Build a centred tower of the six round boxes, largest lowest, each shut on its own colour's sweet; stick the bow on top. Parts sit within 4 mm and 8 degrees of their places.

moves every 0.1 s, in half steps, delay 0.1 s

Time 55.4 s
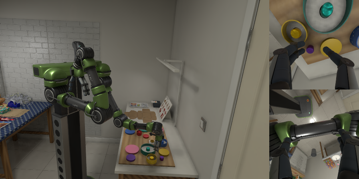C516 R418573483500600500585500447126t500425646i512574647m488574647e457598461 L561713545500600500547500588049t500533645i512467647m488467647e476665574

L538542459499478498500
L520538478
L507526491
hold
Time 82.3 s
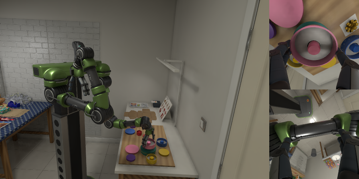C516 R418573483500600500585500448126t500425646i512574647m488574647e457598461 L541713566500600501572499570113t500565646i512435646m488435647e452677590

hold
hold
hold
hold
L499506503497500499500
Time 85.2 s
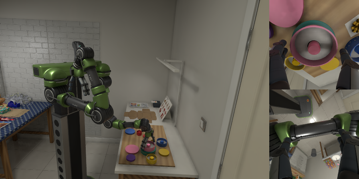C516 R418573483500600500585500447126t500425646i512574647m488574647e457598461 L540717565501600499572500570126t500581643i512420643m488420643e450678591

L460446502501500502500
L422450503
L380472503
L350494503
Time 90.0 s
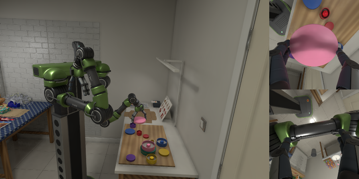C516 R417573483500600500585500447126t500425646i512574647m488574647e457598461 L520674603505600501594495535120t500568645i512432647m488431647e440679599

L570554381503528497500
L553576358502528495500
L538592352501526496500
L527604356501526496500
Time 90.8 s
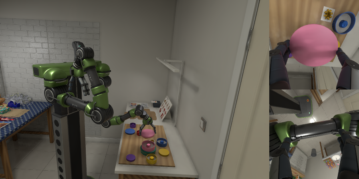C516 R418573483500600500585500447126t500425646i512574647m488574647e457598461 L538695571508600502599492507120t500568645i512432647m488431647e443679595

L498570477499512496500
L496550489
L496528495
L497514499
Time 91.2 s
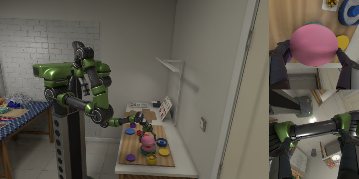C516 R417573483500600500585500448126t500425646i512574647m488574647e457598461 L538707566510600501600490499120t500568645i512432647m488431647e439680596

hold
hold
hold
hold
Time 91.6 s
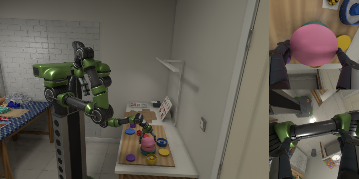C516 R418573483500600500585500447126t500425646i512574647m488574647e457598461 L538709565510599500599490498120t500568645i512432647m488431647e438680597

L498500501498500501500
L503504501
L503508501
L504512501
L503512501
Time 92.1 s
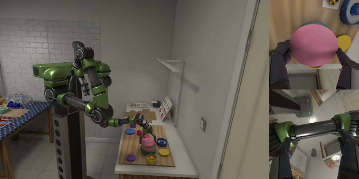C516 R418573483500600500585500447126t500425646i512574647m488574647e457598461 L539710565510600500599490498120t500568645i512432647m488431647e438680597

L504508501
L505504502
L507502502
L507502502
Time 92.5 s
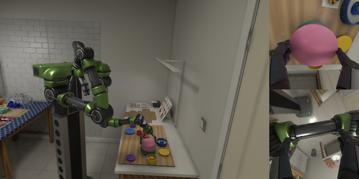C516 R418573483500600500585500447126t500425646i512574647m488574647e457598461 L540711565510600500599490499120t500568645i512432647m488431647e439680597

L504504501499500503500
L504506501499500504500
L503510501500500506500
L503510501499500509500
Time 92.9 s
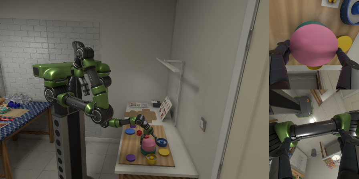C516 R417573483500600500585500447126t500425646i512574647m488574647e457598461 L541712565509600499600491499120t500568645i512432646m488431647e440679596

L500512500500500511500
L498510501500500513500
L496510501500500511500
L496510501501500508500
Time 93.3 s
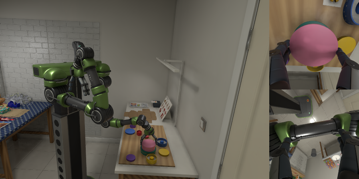C516 R418573483500600500585500447126t500425646i512574647m488574647e457598461 L541714565503600499600497499120t500568645i512432647m488431647e442679595

L496508501
L496506499
hold
hold
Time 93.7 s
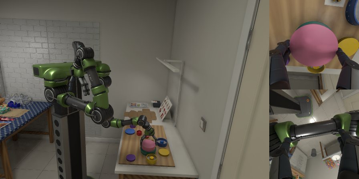C516 R418573483500600500585500447126t500425646i512574647m488574647e457598461 L541716566500600500600500499120t500568645i512432647m488431647e444679595

L498500501
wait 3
Lt500493502i500506502m500506502
Lt500497501i500502501m500502501
Lt500501500i500499500m500499500
Lt500502500i500498500m500498500
Lt500503500i500497500m500497500
Lt500504500i500496500m500496499
Lt500506499i500496499m500495498
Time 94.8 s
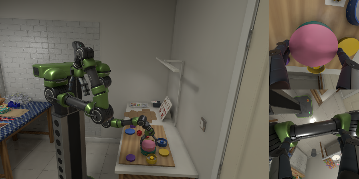C516 R418573483500600500585500447126t500425646i512574647m488574647e457598461 L541716565500600500600500499126t500572645i512428646m488427646e444679595

Lm500498499
Lt500502500m500499500
Li500499500
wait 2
L498498501
L498496501
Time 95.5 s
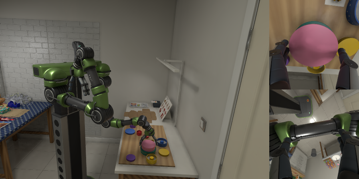C516 R418573483500600500585500447126t500425646i512574647m488574647e457598461 L541716565500600500600500499126t500577645i512424646m488424646e444679595

L498490501
L501474504500496500500
L507458508500492500500
L531448527500482500500
L559448551500476500500
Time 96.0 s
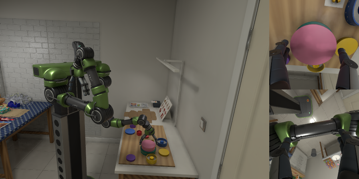C516 R418573483500600500585500447126t500425646i512574647m488574647e457598461 L541713566500600500600500500126t500576645i512424646m488424646e444679595

L589460574500470500500
L605476590500468500500
L614494597500466500500
L615508601502466499500
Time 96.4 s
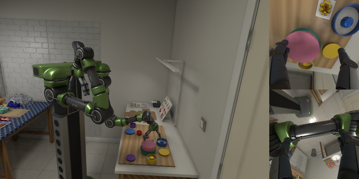C516 R417573483500600500585500447126t500425646i512574647m488574647e457598461 L552707574500600499599500514126t500576645i512424646m488424646e454677593

L611526596502468499500
L602542588501468497500
L578556569501472497500
L552562549501476497500
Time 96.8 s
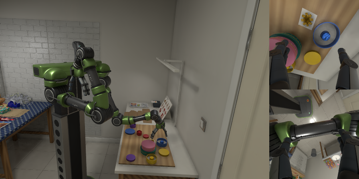C516 R418573483500600500585500447126t500425646i512574647m488574647e457598461 L569710589499600500595501530126t500576645i512424646m488424646e469672595

L527556528
L510544511
L501526504
L500512500
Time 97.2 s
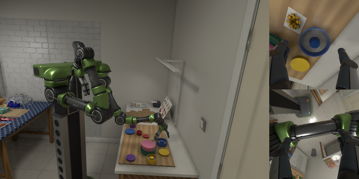C516 R418573483500600500585500447126t500425646i512574647m488574647e457598461 L576719595500600500592500540126t500576645i512424646m488424646e474670596

hold
hold
hold
hold
Lt500495501i500505501m500506501
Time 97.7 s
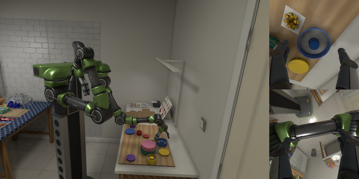C516 R418573483500600500585500447126t500425646i512574647m488574647e457598461 L576720595500600500592500540126t500576645i512424646m488424646e474670596

L498500501
L498504501t500495501
L498510501t500495500i500505500m500505500
L498514501t500496500i500505500m500504500
L498518501t500496500i500505500m500504500
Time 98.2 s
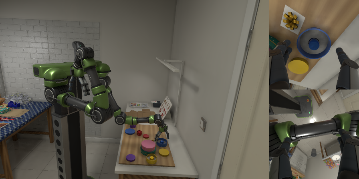C516 R418573483500600500585500447126t500425646i512574647m488574647e457598461 L576721595500600500592500540123t500570646i512430647m488431647e474670596

L498522501t500496500i500505500m500504500
L497522499t500496500i500505500m500504500
L497520499t500496500i500504500m500504500
L497518499t500496500i500504500m500504500
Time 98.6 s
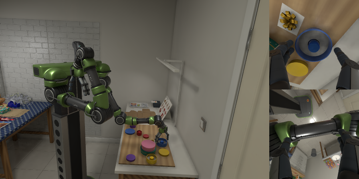C516 R418573483500600500585500447126t500425646i512574647m488574647e457598461 L577724595500600500592500540111t500565646i512437647m488437647e474670596

L498514501t500496500i500504500m500504500
L498510501i500504500m500504500
L498504501500498500500t500497500i500504500m500504500
Lt500497500i500505500m500504500
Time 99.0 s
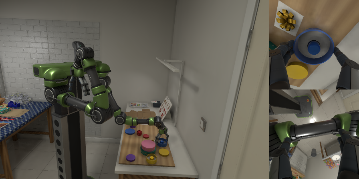C516 R418573483500600500585500447126t500425646i512574647m488574647e457598461 L577727595500600500592500540102t500560646i512441647m488441647e474670596

Lt500501500i500505500m500504500
Lt500499500i500502500m500501500
Lt500494501i500503501m500503501
Lt500489501i500505501m500505501
Lt500490501i500506501
L498494501i500508501m500507501
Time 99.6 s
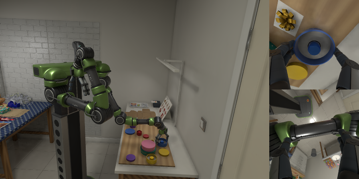C516 R418573483500600500585500447126t500425646i512574647m488574647e457598461 L577727595500600500591500541098t500558646i512443647m488444647e474670596

L497486499
L495468498500498500500
L492448495500494500500
L479424484500488500500
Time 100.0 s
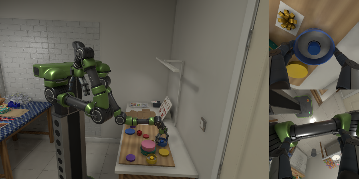C516 R418573483500600500585500447126t500425646i512574647m488574647e457598461 L576725595500600500591500541097t500558646i512444647m488444647e474670596

L464406472500484500500
L446402456500480500500
L428406443500478500500
L417420434500478500500
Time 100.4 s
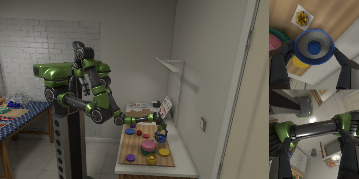C516 R418573483500600500585500447126t500425646i512574647m488574647e457598461 L571712591500600500587500549097t500558646i512444647m488444647e472671594

L410432426500478500500
L404446422501478502500
L400458419501478502500
L398472418501478502500
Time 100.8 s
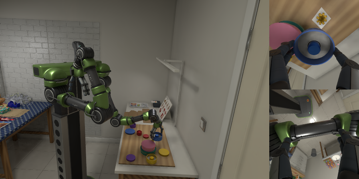C516 R418573483500600500585500447126t500425646i512574647m488574647e457598461 L558702580501600500581499559097t500558646i512444647m488444647e465674591

L398488418499478503500
L413506430498482501500
L431522444498486501500
L455528465500490500500
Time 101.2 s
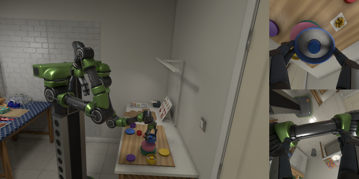C516 R417573483500600500585500447126t500425646i512574647m488574647e457598461 L544700568501600500574499567096t500558646i512444647m488445647e457676589

L477528483
L489520493
hold
hold
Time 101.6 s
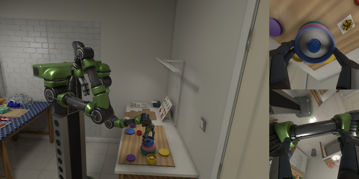C516 R418573483500600500585500448126t500425646i512574647m488574647e457598461 L540705565501600500572499570096t500558646i512444647m488445648e454677589

L498500501
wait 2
L503504497501500504500
L506510494503500508500
L506514494
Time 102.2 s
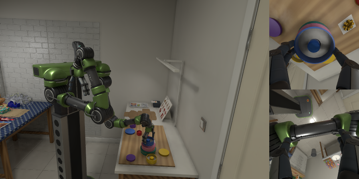C516 R417573483500600500585500447126t500425646i512574647m488574647e457598461 L540705565500600500572499570096t500558646i512444647m488445648e453677589

L503512497
hold
L498502501
hold
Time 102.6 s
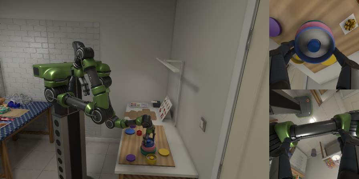C516 R418573483500600500585500447126t500425646i512574647m488574647e457598461 L541707564497600502572501570096t500558646i512444647m488445647e455676588

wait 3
Lt500494501i500506501m500503500
Lt500498500i500502500m500501500
Lt500501500i500499500m500499500
Lt500502500i500498500m500498500
Lt500503500i500497500m500497500
Lt500504500i500496500m500496500
Lt500512500i500489500m500488500
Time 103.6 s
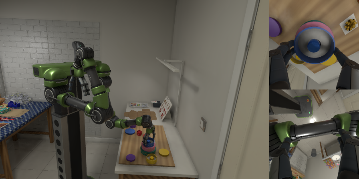C516 R418573483500600500585500447126t500425646i512574647m488574647e457598461 L541707564497600502572501570101t500560646i512441647m488443647e455676588

Lt500510500m500489500
Lt500509500i500491500m500490499
Lm500495499
hold
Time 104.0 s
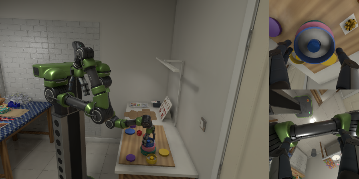C516 R418573483500600500585500447126t500425646i512574647m488574647e457598461 L541707564497600502572501570126t500572646i512429647m488430647e455676588

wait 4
L498496501
L498490501
L497472503500492500500
L495454508500482500500
L479444537500468500500
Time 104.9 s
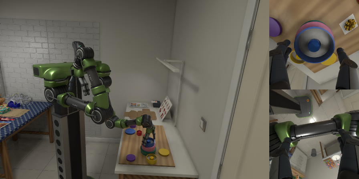C516 R418573483500600500585500447126t500425646i512574647m488574647e457598461 L541706564497600502571501570126t500573646i512428647m488429647e456676588

L461448569500456500500
L439464607499448498500
L423482634501444497500
L414500650502442499500
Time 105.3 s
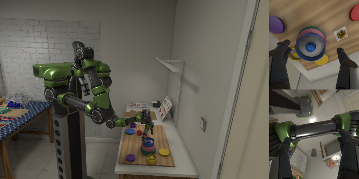C516 R418573483500600500585500447126t500425646i512574647m488574647e457598461 L537699572497600501557501582126t500573646i512428647m488429647e455676589

L412512655502442499500
L412522655502442499500
L412530655502442499500
L412536655502442499500
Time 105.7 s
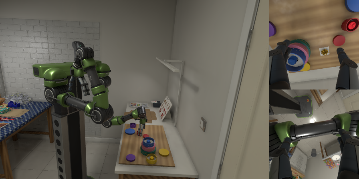C516 R417573483500600500585500447126t500425646i512574647m488574647e457598461 L524700595498600500529500596126t500573646i512428647m488429647e443679597

L412540655502442499500
L411546654502442499500
L412550651502442499500
L419554640502442499500
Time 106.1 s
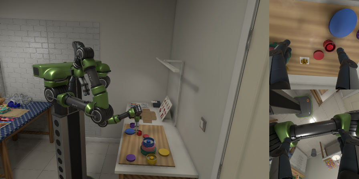C516 R418573483500600500585500447126t500425646i512574647m488574647e457598461 L513704615499600500503500600126t500573646i512428647m488429647e431680599

L427556627502442499500
L441554602502450499500
L456554578502460499500
L473546548502474499500
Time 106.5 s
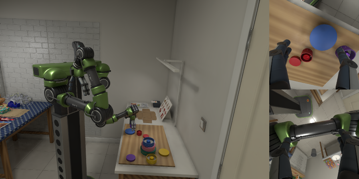C516 R417573483500600500585500447126t500425646i512574647m488574647e457598461 L500713638500600499470501595126t500573646i512428647m488429647e426680597

L484536525
L493522511
L497512503
hold
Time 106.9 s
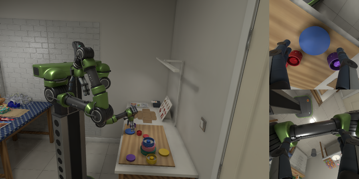C516 R418573483500600500585500447126t500425646i512574647m488574647e457598461 L497720644500600500459500591126t500573646i512428647m488429647e425680596

hold
hold
hold
L496518501t500496500i500505500m500505500
L496536501
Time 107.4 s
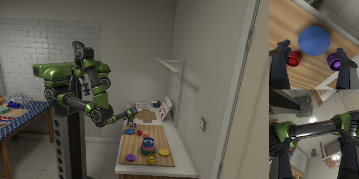C516 R418573483500600500585500447126t500425646i512574647m488574647e457598461 L497720644500600500459500591126t500573646i512428647m488429647e425680596

L496550501t500496500m500505500
L496552501t500496500i500504500m500505500
L496544501t500496500i500504500m500505500
L498532501i500504500m500504500
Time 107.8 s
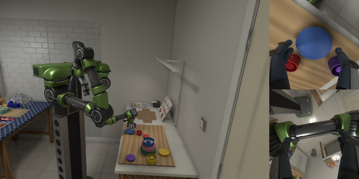C516 R418573483500600500585500447126t500425646i512574647m488574647e457598461 L497726644500600500459500591117t500568646i512434647m488435647e424679596

L498518501t500497500i500504500m500504500
Lt500497500i500504500m500504500
Lt500497500i500504500m500505500
Lt500501500i500504500m500499500
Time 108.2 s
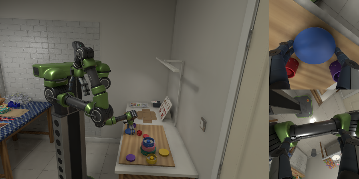C516 R418573483500600500585500447126t500425646i512574647m488574647e457598461 L497731644500600500459500591108t500564646i512439647m488440647e424679596

Lt500499500i500499500m500501500
Lt500495501i500502500m500503501
Lt500490502i500504501m500507501
L498494501t500490502i500506501m500508501
L498488501500502500500i500507501m500508501
L502470499502508499500t500492501
